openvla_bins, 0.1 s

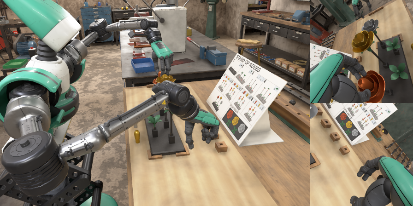R 134 116 737, 5 90 44, 84 -27 47, 43, tips 15 18 125, 24 76 126, 6 76 125, -10 41 66, -21 39 60. L 26 -132 1078, 4 89 45, -54 -36 76, 28, tips 15 -25 124, 24 -69 125, 6 -68 125, -10 -39 64, -21 -39 57. Base. Camera 598, -4 -90 -44

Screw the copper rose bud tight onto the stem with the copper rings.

128 128 128 128 128 128 115 128 128 128 128 128 128 128 128 128 128 128 128 128 128 128 128 128 128 126 94 111 76 128 128 128 128 128 128 128 128 128 128 128 129 128 128 129 128 128 128
